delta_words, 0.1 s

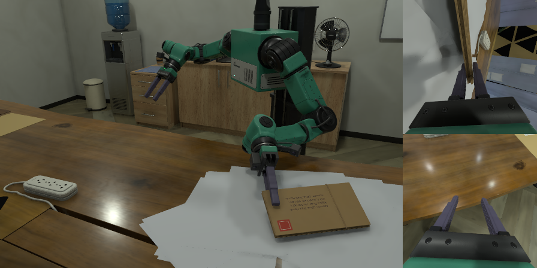R -215 356 1282, -55 69 -47, -65 1 76, 56. L 158 434 624, 0 45 -89, 8 -89 -45, 13. Camera 485, -1 38 92, 100 2 0

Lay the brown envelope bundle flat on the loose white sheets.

R tipaway 0 L down 1 away 1 tipaway 0 close 13
